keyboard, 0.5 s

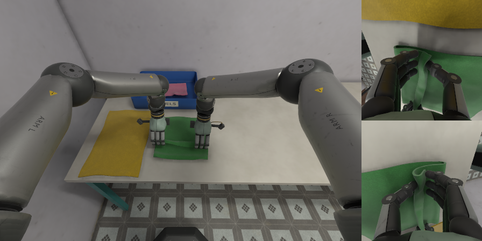R 98 625 403, -2 97 -26, -4 -26 -97, 16, tips 0 -18 145, 23 16 147, 0 16 146, -23 15 146. L -106 625 424, -1 97 -25, 4 25 97, 15, tips 0 17 145, 23 -16 146, 0 -16 146, -23 -16 147. Base. Head 0 48. Camera 665, 0 75 67, 100 0 0

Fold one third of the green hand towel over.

R> r2 w11 i4 z9 thumb 0 -1 0 index 0 1 1 middle 0 1 0 ring 0 1 0 L> r2 w9 i4 z10 thumb 0 2 0 index 0 -1 0 middle 0 -1 0 ring 0 -1 0
